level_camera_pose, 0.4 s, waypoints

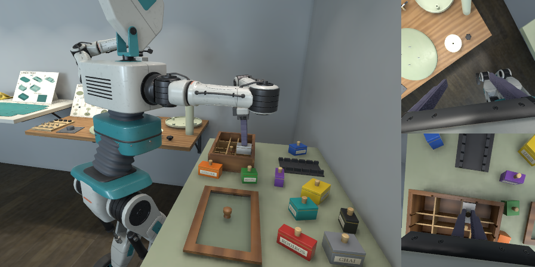R 201 380 1017, 10 99 -2, -22 0 -98, 15. L -348 204 1420, 0 100 0, 78 0 -62, 128. Camera 480, 1 32 95, 100 -2 0
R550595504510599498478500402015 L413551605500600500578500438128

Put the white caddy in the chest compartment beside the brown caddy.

R551598505510599498478500402000
